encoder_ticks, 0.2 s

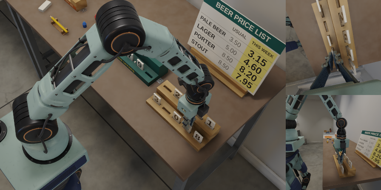R joints 25 37 -1 108 2 34 -117, 457 -205 69, 1 0 -100, 100 -1 1, 5. Torso joints 438. Base. Camera -56 -502 1145, 37 39 -84, 74 -67 1
2331,2473,2035,3279,2065,2436,722,5,438,0,0,2048

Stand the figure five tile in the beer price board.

2331,2470,2035,3279,2065,2439,722,0,438,0,0,2048
